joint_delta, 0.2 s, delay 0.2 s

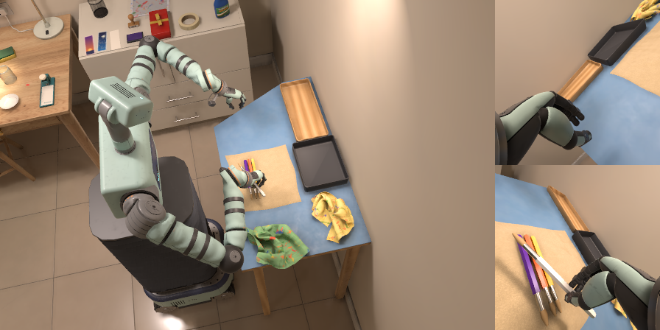R joints 52 39 -60 120 58 -97 89, 427 -43 72, 1 1 -100, 93 38 1, 7, tips 13 29 105, 18 48 105, 4 48 105. L joints 30 87 -34 132 70 -74 82, 421 311 134, 0 0 -100, -100 1 0, 19, tips 12 -23 104, 17 -55 106, 3 -55 105. Torso joints 283. Base. Camera 356 -901 1616, 3 53 -85, 98 -20 -9

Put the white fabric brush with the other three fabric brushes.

R492413486477497331699493t501515495i499491497m500494497 L500500500500500501500501t500500500i500500500m500500500 B500500500
